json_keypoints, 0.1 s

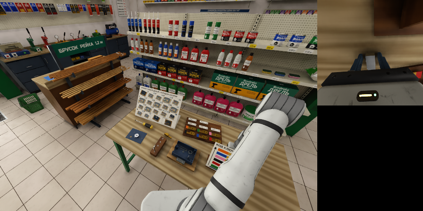R 400 -381 17, 0 -1 -100, 49 87 0, 44. Base. Camera 9 148 824, 77 -2 -64, -3 -100 0
{"arm": {"points": [399.1, -380.5, 137.5, 383.8, -409.4, 17.6, 415.3, -353.4, 17.3]}, "base": [0.0, 0.0, 0.000]}

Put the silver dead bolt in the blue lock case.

{"arm": {"points": [399.4, -380.5, 137.1, 393.9, -392.0, 17.2, 405.8, -370.8, 17.1]}, "base": [0.1, 0.0, 0.000]}
